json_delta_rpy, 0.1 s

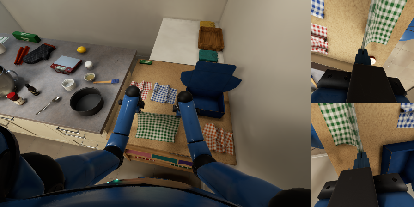R 543 -89 173, 10 0 -99, 99 0 10, 2. L 544 172 175, 10 -1 -99, -99 0 -10, 2. Base. Head 7 56. Camera 101 9 948, 55 7 -83, 12 -99 0

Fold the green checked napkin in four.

{"right": {"position": {"x": 9.1, "y": -0.1, "z": -8.3}, "rotation": {"roll": 0.3, "pitch": 0.4, "yaw": 0.0}}, "left": {"position": {"x": 8.0, "y": 0.0, "z": -8.0}, "rotation": {"roll": 0.1, "pitch": 0.5, "yaw": 0.0}, "grip": 0.01}}
